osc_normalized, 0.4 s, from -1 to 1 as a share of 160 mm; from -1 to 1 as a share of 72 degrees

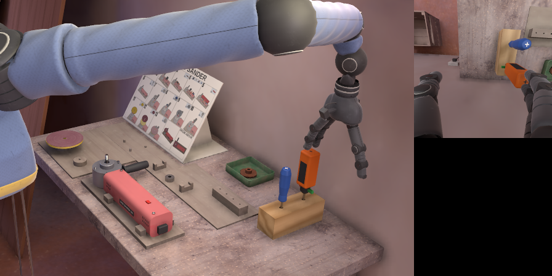R 793 -593 258, 0 0 -100, 18 98 0, 152, tips 0 -92 177, 15 91 178, -15 91 178. Base. Camera -509 -1361 1026, 65 62 -45, 71 -71 5

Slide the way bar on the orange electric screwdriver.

[-0.053, -0.181, -0.496, 0.000, 0.000, 0.000, -1.00, 0.000, 0.000, 0.000, 0.000, 0.000, 0.000, 0.000, 0.000, 0.000, 0.000, 0.000, 0.001]
